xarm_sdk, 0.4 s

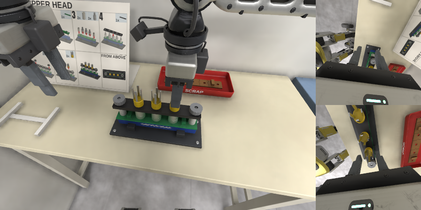R 359 -40 1007, 0 0 -100, 99 -15 0, 40. L 345 213 1057, 0 0 -100, 99 -15 0, 40. Base. Head 1 49. Camera 118 1 1249, 65 1 -76, 1 -100 0
right.set_servo_cartesian([358.5, -39.7, 1007.3, 179.9, 0.0, 81.5])
right.set_gripper_position(309)
left.set_servo_cartesian([344.6, 213.2, 1057.1, 179.9, 0.2, 81.7])
left.set_gripper_position(309)
base.move(0.0, 0.0, 0.0)
head.move(0.8, 49.1)

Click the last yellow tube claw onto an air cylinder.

right.set_servo_cartesian([342.7, -74.2, 1047.3, 179.9, 0.1, 81.5])
left.set_servo_cartesian([344.7, 213.2, 1057.1, 180.0, 0.2, 81.6])
